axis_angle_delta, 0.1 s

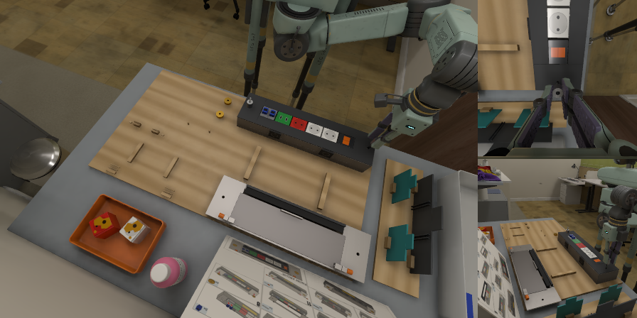R 530 293 115, 0 0 -100, -99 15 0, 15. Base. Camera 920 -17 624, -42 -7 -90, -24 97 4

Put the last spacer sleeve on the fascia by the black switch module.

position: 0.1 -0.1 -0.4; gripper: 1.0
base: 0.0 0.0 0.0
